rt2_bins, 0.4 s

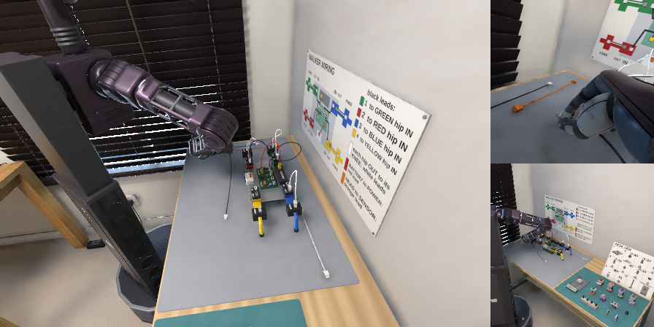R 373 -246 94, 48 26 -84, 81 -51 30, 3, tips 14 28 104, 13 49 106, 5 38 53, -9 35 47, -18 35 43. Base. Camera -259 -829 646, 64 49 -60, 56 -82 -8

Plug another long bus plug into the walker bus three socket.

0 133 113 155 86 117 167 255 128 128 128 128 128 128 128 128 128 128 128 128 128 128 128 128 128 128
